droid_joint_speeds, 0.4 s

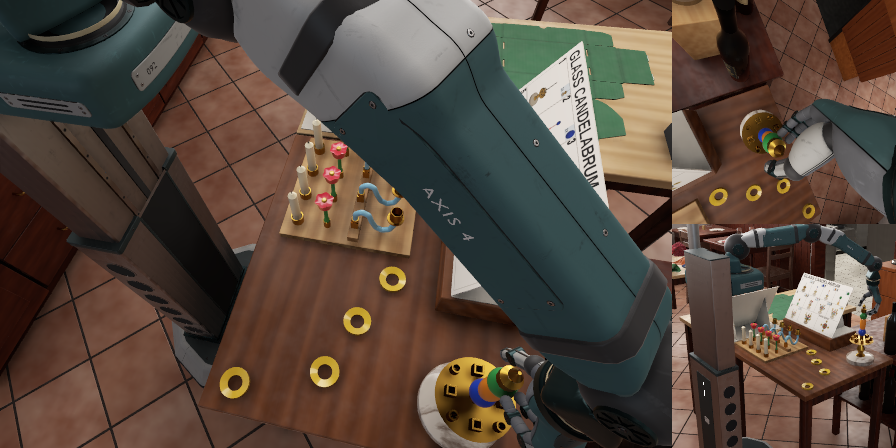R joints 27 74 49 57 38, 641 -259 296, -26 55 -80, 34 -72 -60, 41, tips 15 19 124, 22 75 125, 4 75 125. Torso joints 936. Base. Camera 476 -380 799, -15 50 -86, 98 21 -5

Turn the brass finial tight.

[-0.10, 0.25, -0.51, 0.26, -1.96, 0.57, 0.000, 0.000, 0.000, 0.000, 0.000, 0.000, 0.000, 0.000, 0.000, 0.000, 0.000, 0.000, 0.000]
